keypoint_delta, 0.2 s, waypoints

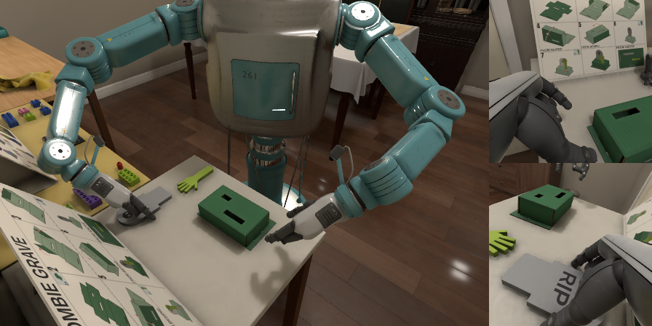R -278 563 526, 29 90 33, 75 0 -66, 62, tips 15 -6 125, 15 99 126, 6 43 74. L 72 490 400, -52 74 42, 63 0 77, 44, tips 15 -6 124, 15 -87 125, 6 -44 74. Base. Camera 1337, -1 62 78, 100 1 0

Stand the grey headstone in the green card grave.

R500501500500500500500500500t500500500i500500500m500500500 L500500500503500503497500496t500500500i500500500m500500500 B500500500
